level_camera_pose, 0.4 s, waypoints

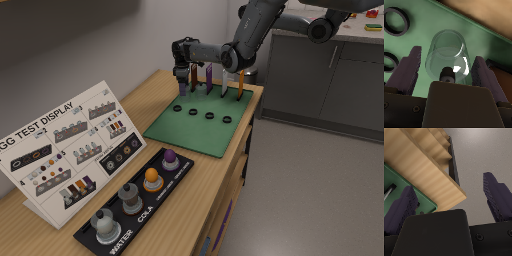R 254 528 1273, 0 100 0, 81 0 58, 94. L -65 612 1066, 0 100 0, 16 0 99, 72. Base. Camera 680, -3 63 78, 100 4 0
R563632568500600500581500558094 L484653516500600500516500599072 B500500500

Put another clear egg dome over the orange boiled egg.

L484653516500600500516500599050
